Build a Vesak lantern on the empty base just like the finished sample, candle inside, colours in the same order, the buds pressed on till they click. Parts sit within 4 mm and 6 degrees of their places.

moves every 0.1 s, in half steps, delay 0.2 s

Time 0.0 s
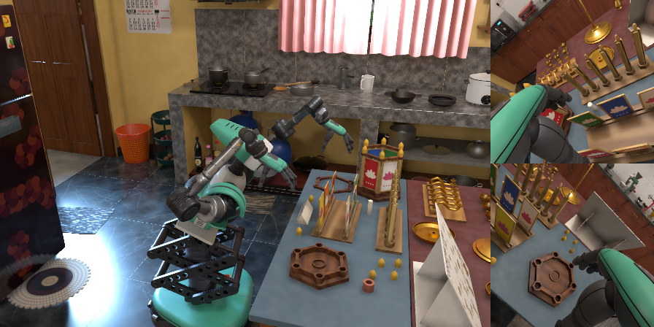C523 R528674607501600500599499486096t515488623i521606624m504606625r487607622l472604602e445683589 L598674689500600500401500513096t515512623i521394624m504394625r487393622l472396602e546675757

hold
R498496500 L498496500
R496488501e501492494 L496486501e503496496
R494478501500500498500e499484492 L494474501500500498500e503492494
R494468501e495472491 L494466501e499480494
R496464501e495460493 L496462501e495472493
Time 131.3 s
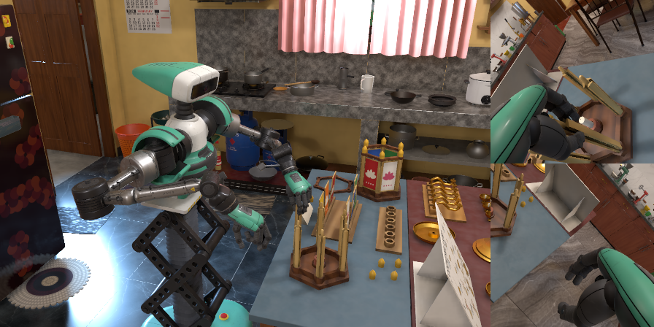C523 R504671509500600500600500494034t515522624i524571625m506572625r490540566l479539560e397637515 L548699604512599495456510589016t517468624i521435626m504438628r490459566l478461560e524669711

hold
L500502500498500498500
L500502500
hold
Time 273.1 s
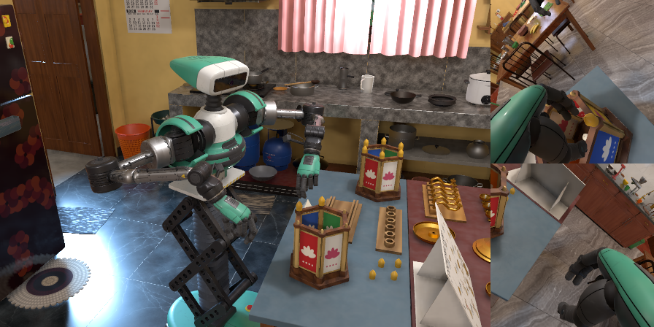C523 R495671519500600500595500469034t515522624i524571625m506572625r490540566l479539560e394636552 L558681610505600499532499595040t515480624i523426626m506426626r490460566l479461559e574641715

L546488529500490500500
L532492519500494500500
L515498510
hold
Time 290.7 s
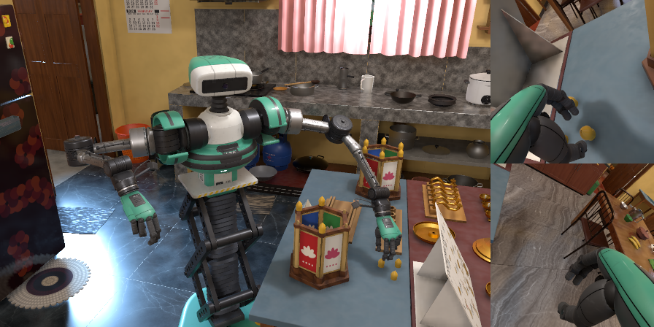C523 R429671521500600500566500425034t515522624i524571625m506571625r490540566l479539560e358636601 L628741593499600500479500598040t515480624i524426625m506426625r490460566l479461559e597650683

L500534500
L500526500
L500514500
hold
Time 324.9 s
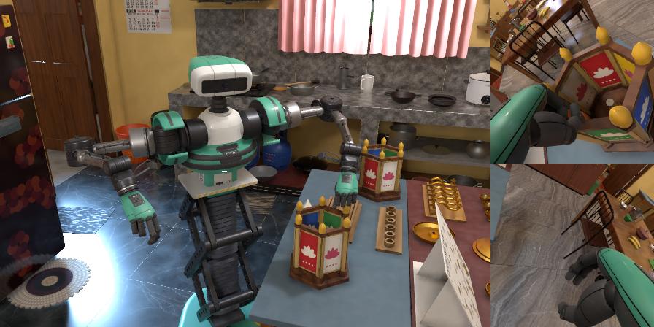C523 R428671521500600500566500425034t515522624i524571625m506571625r490540566l479539560e358637601 L587698602501600499528501596000t535435602i521458564m505460563r490462558l478463555e592634706

L503534505
Lm500500503
Lr499500502
hold
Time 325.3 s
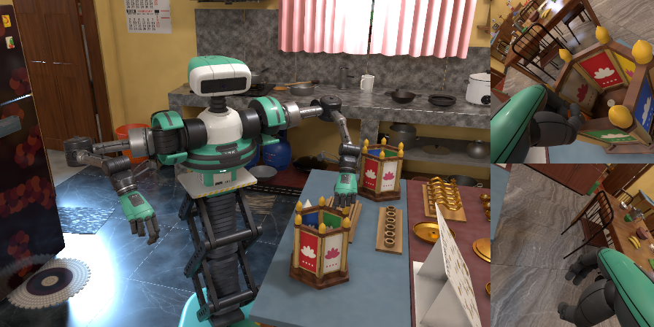C523 R428671521500600500566500425034t515522624i524571625m506571625r490540566l479539560e358637601 L587698601503600497528502596000t535435602i521458564m505460562r490462557l478463555e592634706

L503530507m500499504
L503516507r499500503
L503496505
L504470503
L501446492
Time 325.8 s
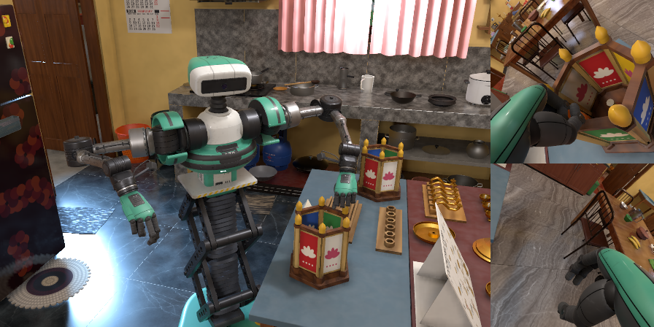C523 R429671521500600500566500425034t515522624i524571625m506571625r490540566l479539560e358637601 L587698602502600499528500596000t535435602i521458564m505460565r490462560l478463555e592634707

L493448467m500500499r501500499
L487468435m500501498
L484486415
L485498411m500500499r500500499
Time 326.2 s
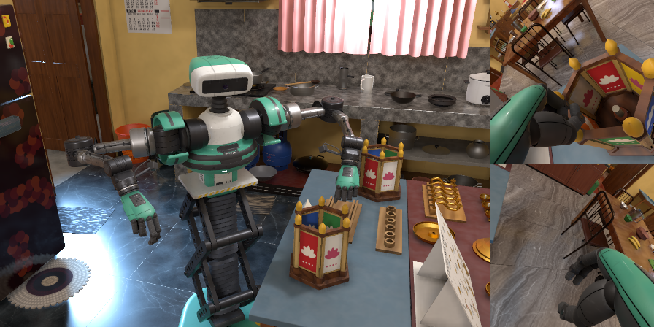C523 R429671521500600500566500425034t515522624i524571625m506571625r490540566l479539560e358637601 L586689595500600500528499596000t535435602i521458564m505459565r490463560l478463555e595636701

L489516428
L491530452
L495536479
L499534494
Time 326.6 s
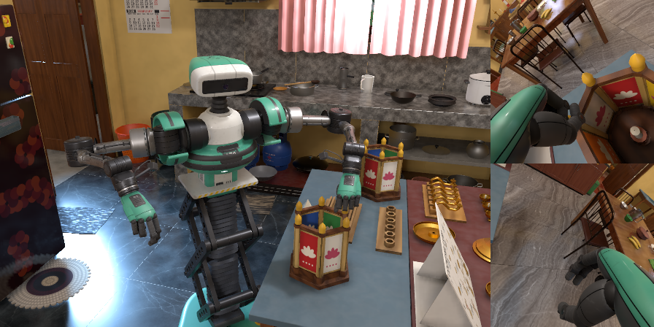C523 R429671521500600500566500425034t515522624i524571625m506572625r490540566l479539560e358637601 L584691580500600501528499596000t535435602i521458564m505460564r490463559l478463555e598642685

L500528500
L500522500
L500520500
L500522502
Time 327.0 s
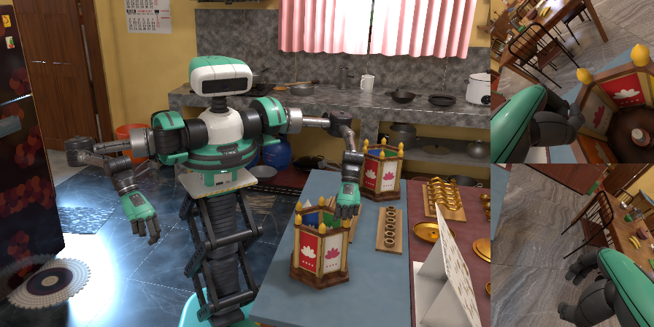C523 R429671521500600500566500425034t515522624i524571625m506571625r490540566l479539560e358637601 L584697579500600501528499596000t535435602i521458564m505460564r490463559l478463555e598644684

L499528504e500498498
L501534504m500500501
hold
hold
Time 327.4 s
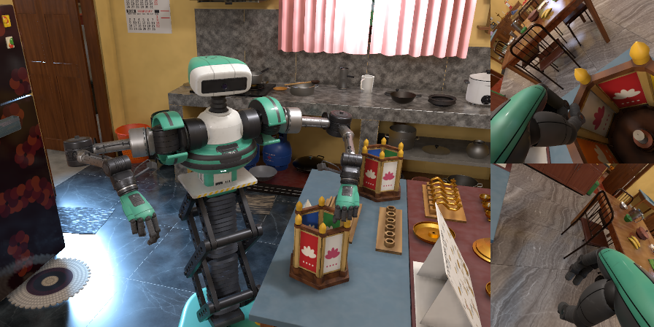C523 R428671521500600500566500425034t515522624i524571625m506571625r490540566l479539560e358637601 L583698578502600498528501596000t535435602i521458564m505460562r490463558l478463555e598643684

Lm500500503
Lr499499502
L503528507
L503514507
L503494505m501500503r500500502
L504468503r500500502
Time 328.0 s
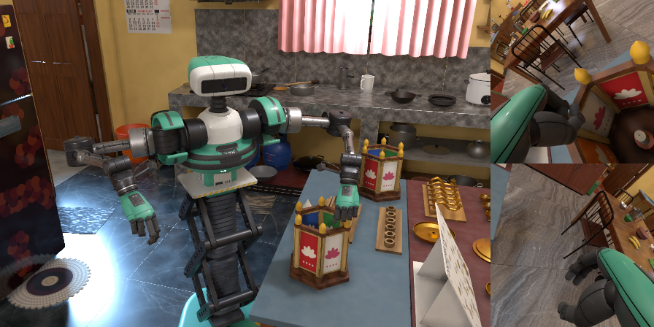C523 R428671521500600500566500425034t515522624i524571625m506571625r490540566l479539560e358637601 L583698578502600498528501596000t535435602i521458564m505460563r490462558l478463555e598643685

L496444497502504502500
L467448489502514502500m500500499r500500499
L438468479502522500500
L423486472500528500500
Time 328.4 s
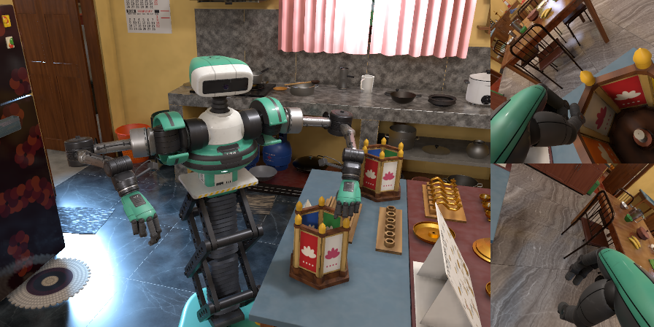C523 R429671521500600500566500425034t515522624i524571625m506572625r490540566l479539560e358637601 L583691578501600500530500595000t535435602i521458564m506460565r490462560l478463555e599642683

L422498470500530500500
L437516476500526500500
L458530484500518500500
L479536493500508502500
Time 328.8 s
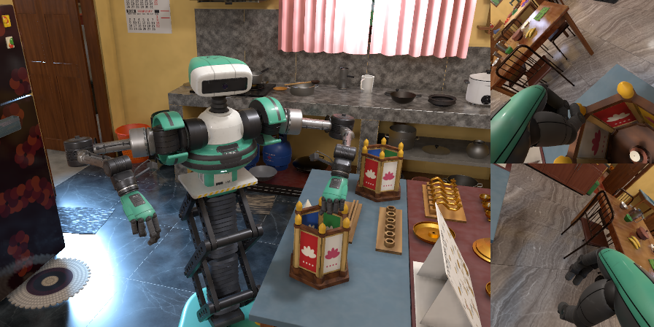C523 R429671521500600500566500425034t515522624i524571625m506571625r490540566l479539560e358637601 L567688572501600501549499587000t535435602i521458564m506460564r490462559l478463555e599646672

L492534499e499504496
L500530500
L502522500
L500520500
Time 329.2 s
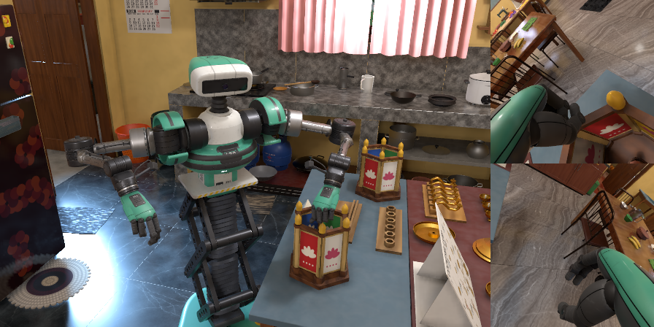C523 R429671521500600500566500425034t515522624i524571625m506571625r490540566l479539560e358637601 L563696571500600501554499584000t535435602i521458564m506460564r490462559l478463555e598647670

L500522502m499500500
L502528502
L504532503r500501501
hold
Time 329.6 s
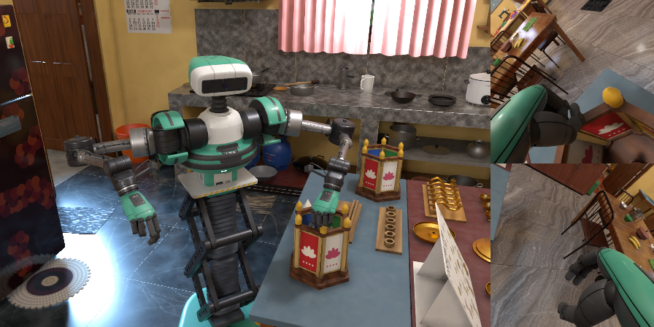C523 R429671521500600500566500425034t515522624i524571625m506571625r490540566l479539560e358637601 L563698570501600499554501584000t535435602i521458564m505460563r490462558l478463555e598648671

L503530505
L505530505
Lr500500502
L505528505m501500503
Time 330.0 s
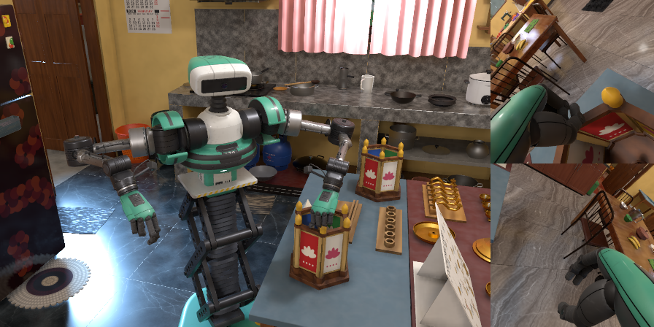C523 R428671521500600500566500425034t515522624i524571625m506571625r490540566l479539560e358637601 L563698570501600497554502584000t535435602i521458564m505460562r490463557l478463555e598648671

L505512505
L505494505
L504466503m500500502r500500502
L497442504502504500500
L481448517502514500500m500500499r500500499
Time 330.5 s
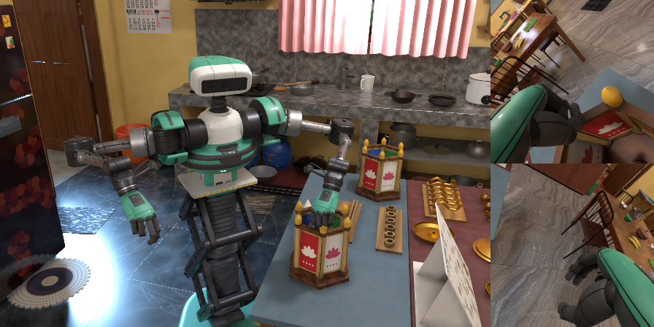C523 R429671521500600500566500425034t515522624i524571625m506571625r490540566l479539560e358637601 L563697571501600500553500584000t535435602i521458564m506460565r490463559l478463555e598648671

L467470531502524500500
L458488540500530500500
L455496542500534500500
L457500542502534500500
